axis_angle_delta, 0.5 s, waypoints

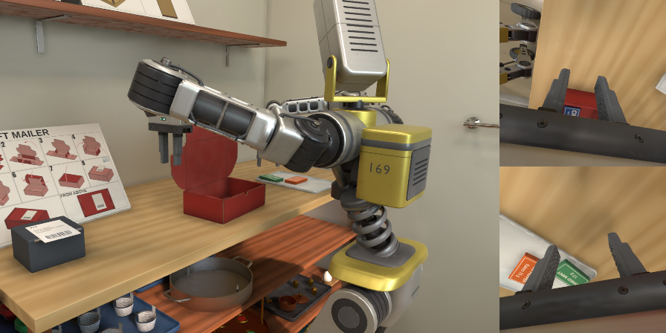R 505 -293 969, 10 -4 -99, 59 80 3, 64. L 418 253 1071, 0 0 -100, 99 10 0, 34. Base. Camera -361 889 1274, 62 -76 -21, -77 -63 3

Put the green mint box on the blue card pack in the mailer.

right position: 7.3 -13.0 -3.6; rotation: -0.11 -0.11 0.99 26.3
left position: 0.0 0.0 0.0
base: 0.0 0.0 0.0
